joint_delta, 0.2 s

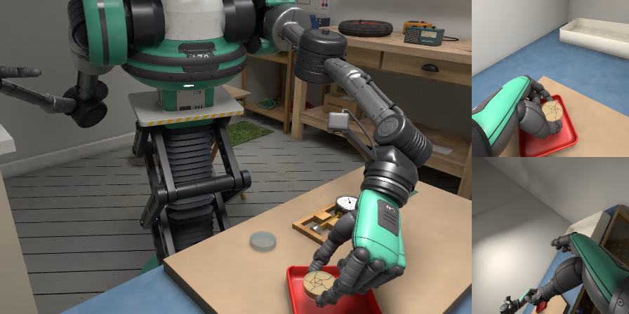R joints -30 3 65 143 -70 48 -142, 318 -386 1099, 70 71 11, 71 -70 4, 96, tips 15 -12 123, 21 106 124, 4 106 125, -13 107 122, -28 104 102. L joints 87 -1 -88 17 125 -48 -10, 706 -35 891, -20 -52 -83, -93 36 0, 25, tips 15 -17 124, 16 -69 126, 6 -45 63, -10 -43 56, -22 -42 51. Torso joints 235. Base. Camera 1026 -291 1248, -84 36 -41, 39 92 1

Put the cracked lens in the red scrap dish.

R500500500499500500500500 L485550492588486527522485t501486498i501514497m500500500r500500499l500500500 B500500500
